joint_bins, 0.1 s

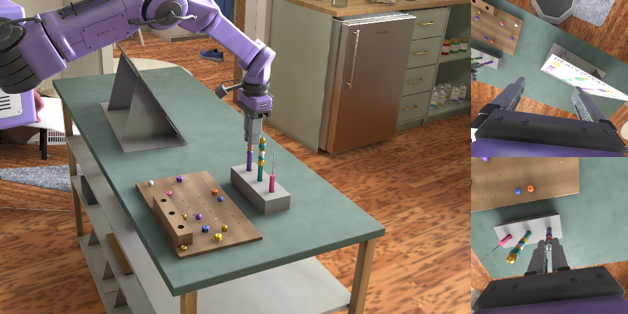R joints 118 18 17 66 -11 -64 40, 650 -298 137, 0 0 -100, 23 97 0, 14. L joints 148 -1 36 72 9 -95 63, 562 43 402, 0 0 -100, 0 100 0, 94. Torso joints 801. Base. Camera -214 -1242 721, 58 68 -45, 77 -64 4

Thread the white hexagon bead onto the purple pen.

128 128 128 128 128 128 128 65 128 128 128 128 128 128 128 255 128 128 128 128
